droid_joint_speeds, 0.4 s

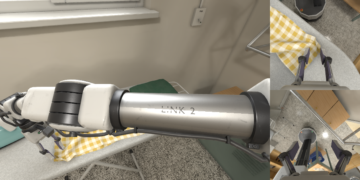R joints 154 0 87 0 -67 0, 563 -246 1330, 0 0 -100, 0 -100 0, 96. L joints 127 103 28 -42 -86 -1, 29 809 917, -7 -42 -90, -99 16 0, 34. Torso joints 810. Camera -124 451 1461, 72 24 -64, 35 -94 4

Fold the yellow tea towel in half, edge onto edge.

[0.00, 0.00, -0.01, 0.00, 0.00, 0.00, 0.00, -0.37, -0.37, 0.13, 0.25, -0.23, -0.22, 0.65, -0.001]
